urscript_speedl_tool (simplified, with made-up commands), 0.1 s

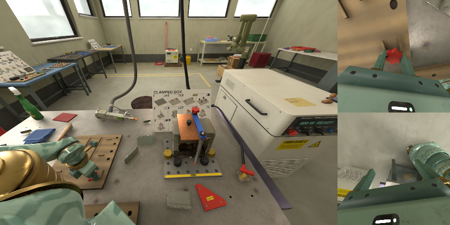R 506 359 -191, -1 100 -1, -85 -1 -53, 110. L -361 561 244, 0 100 0, 92 0 -40, 39. Base. Head 33 37. Camera 611, 0 60 80, 100 0 0

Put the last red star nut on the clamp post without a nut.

right: speedl(in_tool([0.000, 0.000, 0.000, 0.00, 0.00, 0.00]), a=5)
right: rq_move(0)
left: speedl(in_tool([0.140, 0.106, -0.091, 0.00, 0.00, -0.75]), a=5)
left: rq_move(186)
set_base([0.000, 0.000, 0.00])
set_head([0.00, 0.00])
